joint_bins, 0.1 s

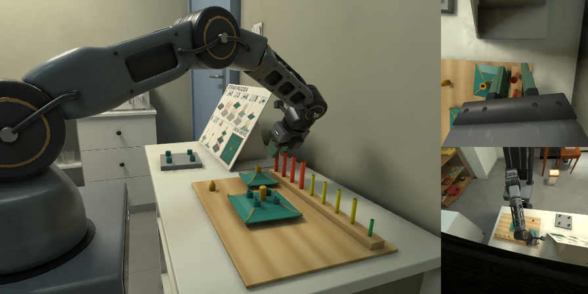R joints -20 62 57 42 63 78, 609 314 92, -11 58 -80, 98 20 1, 26. Torso joints 451. Base. Camera 211 -394 320, 29 92 -27, 96 -30 0

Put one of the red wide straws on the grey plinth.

128 128 128 128 127 128 71 128 128 128 128
